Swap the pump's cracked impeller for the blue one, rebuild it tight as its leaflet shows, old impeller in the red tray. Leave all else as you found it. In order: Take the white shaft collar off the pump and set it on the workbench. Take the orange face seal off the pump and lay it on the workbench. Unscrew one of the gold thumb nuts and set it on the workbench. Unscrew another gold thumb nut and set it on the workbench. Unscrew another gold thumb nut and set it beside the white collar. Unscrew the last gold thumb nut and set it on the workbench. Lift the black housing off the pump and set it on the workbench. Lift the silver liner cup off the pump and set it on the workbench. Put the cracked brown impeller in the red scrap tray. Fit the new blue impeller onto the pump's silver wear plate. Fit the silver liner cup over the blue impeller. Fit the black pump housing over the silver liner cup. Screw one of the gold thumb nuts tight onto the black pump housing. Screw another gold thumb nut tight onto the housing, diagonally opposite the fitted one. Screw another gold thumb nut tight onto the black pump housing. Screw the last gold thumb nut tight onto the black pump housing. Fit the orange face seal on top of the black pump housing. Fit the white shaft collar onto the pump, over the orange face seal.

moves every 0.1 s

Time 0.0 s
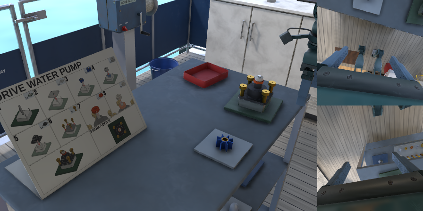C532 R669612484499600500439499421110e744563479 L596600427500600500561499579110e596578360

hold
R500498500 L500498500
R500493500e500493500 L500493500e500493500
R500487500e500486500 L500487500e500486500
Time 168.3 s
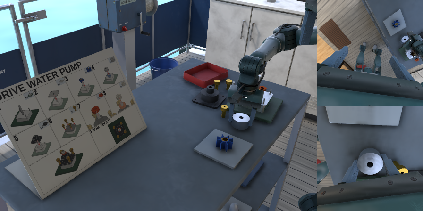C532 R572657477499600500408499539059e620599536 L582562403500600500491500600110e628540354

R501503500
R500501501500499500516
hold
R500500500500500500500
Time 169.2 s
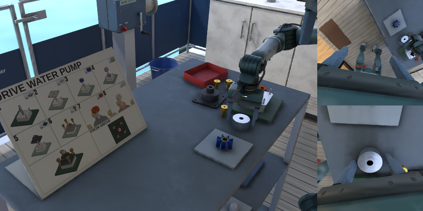C532 R572654477498600500408499539075e620599536 L582562403500600500491500600110e628540354

R501466502500502500500
R503460505500503500500
R508455513500504500500
R514454523500505499500
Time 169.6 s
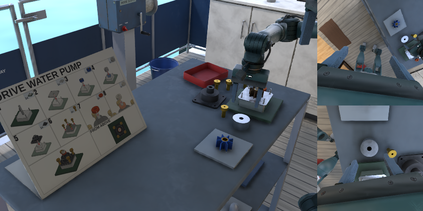C532 R575636481498600500410498543068e621592539 L582562403500600501491499600110e628540354

R521463534500505499500
R527475542500504499500
R530486546499504499500
R529495546499505499500
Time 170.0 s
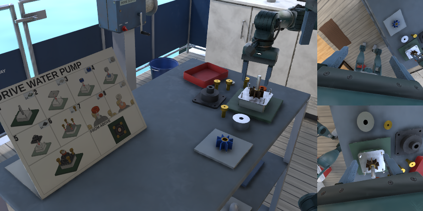C532 R586626499498600499413499549068e633587553 L582562403500600501491499600110e627540354

R525504539500505499500
R518510529501504499500
R510514516500503500500
R503516505
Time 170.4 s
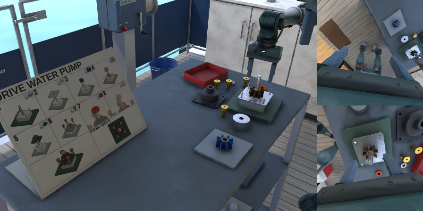C532 R593631510498600499416499554068e647585562 L582562403500600501491499600110e628540354

R500510500
R500503500
hold
R500500500
R500502500
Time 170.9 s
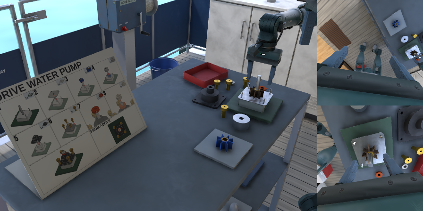C532 R593633510499600499416499554068e648586562 L582562403500600500491500600110e628540354

R499511500
R499520500501500499500
R500524500
R500524500500500500500
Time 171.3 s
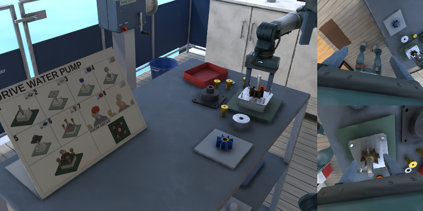C532 R593641510500600500416500554068e647588562 L582562403500600500491499600110e628540354

R500519500
R500512500
R500505500
hold
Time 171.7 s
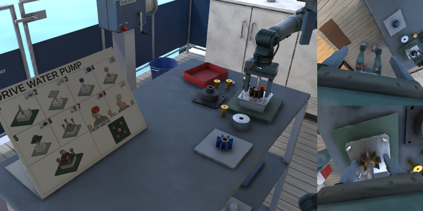C532 R593646510499600500416500554068e648589562 L582562403500600500491499600110e628540354

R500500500
R500500500500500500460
R500500500500500500460
R500500500500500500460
R500500500500500500460
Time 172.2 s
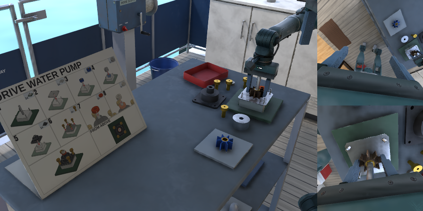C532 R593646510499600500416499554053e648589562 L582562403500600500491500600110e627540354

R500500500500500500490
R500500500500500500490
R500500500500500500490
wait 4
R500488500
R500475500
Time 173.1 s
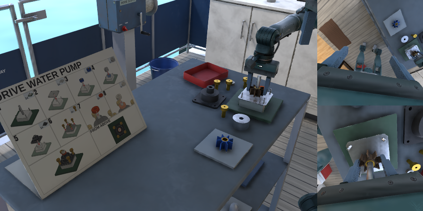C532 R592642510499600500416499554052e648589562 L582562403500600500491500600110e628540354

R500469500
R500469500e499490501
R500469500
R500469500500501500500
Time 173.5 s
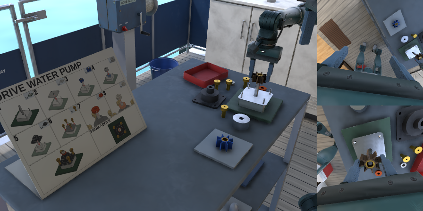C532 R593628510499600500416499554052e647585562 L582562403500600500491500600110e627540354

R499471503500506500500
R495473510500513500500
R486481526500523499500
R477490542500531499500
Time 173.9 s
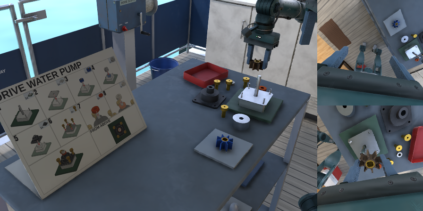C532 R589619518500600499433500574052e647582562 L582562403500600501491499600110e627540354

R472497552500535500500
R470500556501536500500
R470503557501536500500
R470507557501535501500
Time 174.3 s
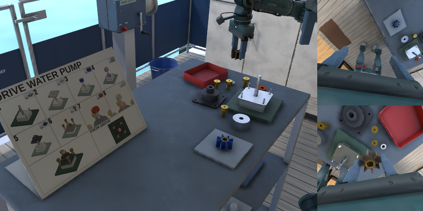C532 R576619542501600499480501598052e646582562 L582562403500600501491499600110e627540354

R470512556502535501500
R471517555502535500500
R472526551502536500500
R475535545502536501500
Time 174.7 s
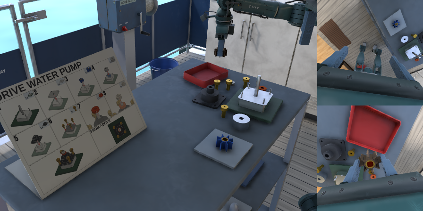C532 R564628564501600498533501594052e638584557 L582562403500600500491500600110e627540354

R483540533502535501500
R490541520502534501500
R495533510502527501500
R498522503502517500500
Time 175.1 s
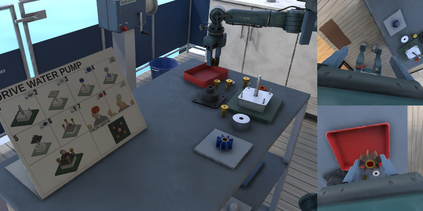C532 R560643572500600500571500571052e632588552 L582562403500600500491500600110e627540354

R499511501501508500500
hold
hold
R500500499500500500500
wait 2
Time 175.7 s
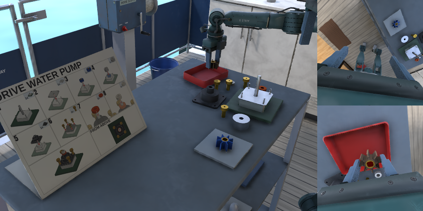C532 R560645572501600500574500567052e632590551 L582562403500600500491499600110e627540354

R499509498500501500500
R498518496500502501500
R499523497
R500521499
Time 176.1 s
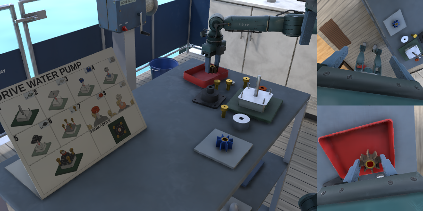C532 R559652571500600500575500566052e632592551 L582562403500600500491500600110e627540354

R500516500
R500510500
R500505500
R500502500500500500516
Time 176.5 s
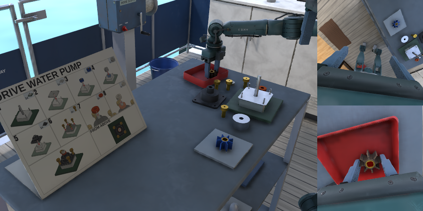C532 R559657571500600500575500566052e631594550 L582562403500600500491500600110e627540354

R500500500
hold
hold
hold
hold
